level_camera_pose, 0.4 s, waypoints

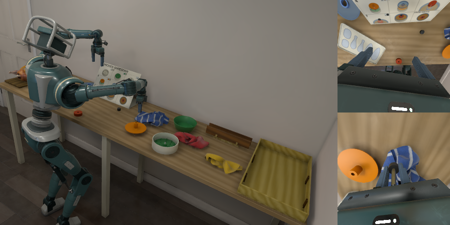R -105 848 1623, 1 100 0, 10 0 100, 26. L -465 604 1851, 0 100 0, 71 0 -70, 110. Base. Camera 941, 6 46 89, 99 -13 0
R474712656501600500510500600026 L384651713500600500571500430110 B500500500

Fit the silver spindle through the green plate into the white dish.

R494711624500600500502500600001
